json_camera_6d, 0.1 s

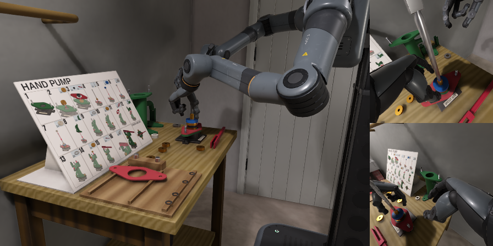R 11 -156 1166, 0 91 -42, -100 -1 0, 34, tips 17 22 124, 26 72 125, 6 72 125, -13 40 66. L 10 -32 1022, 25 85 47, 81 9 -59, 37, tips 16 -10 123, 27 -82 125, 6 -44 75, -13 -40 67. Base. Camera 326, 1 -97 -26
{"right": {"position": [0.011, -0.156, 1.166], "rotation": [0.008, -0.417, -0.909, -1.000, -0.008, -0.005], "gripper": 0.034, "thumb": [0.017, 0.022, 0.124], "index": [0.026, 0.072, 0.125], "middle": [0.006, 0.072, 0.125], "ring": [-0.013, 0.040, 0.066]}, "left": {"position": [0.010, -0.032, 1.022], "rotation": [0.538, -0.523, 0.661, 0.806, 0.088, -0.586], "gripper": 0.037, "thumb": [0.016, -0.010, 0.123], "index": [0.027, -0.082, 0.125], "middle": [0.006, -0.044, 0.075], "ring": [-0.013, -0.040, 0.067]}, "base": [0.000, 0.000, 0.000]}

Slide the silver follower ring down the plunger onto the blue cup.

{"right": {"position": [0.011, -0.156, 1.166], "rotation": [0.008, -0.416, -0.909, -1.000, -0.009, -0.005], "gripper": 0.034, "thumb": [0.017, 0.022, 0.124], "index": [0.026, 0.072, 0.125], "middle": [0.006, 0.072, 0.124], "ring": [-0.013, 0.040, 0.066]}, "left": {"position": [0.004, -0.037, 1.014], "rotation": [0.538, -0.522, 0.661, 0.805, 0.087, -0.586], "gripper": 0.037, "thumb": [0.017, -0.010, 0.123], "index": [0.027, -0.082, 0.125], "middle": [0.006, -0.044, 0.075], "ring": [-0.013, -0.040, 0.067]}, "base": [0.000, 0.000, 0.000]}
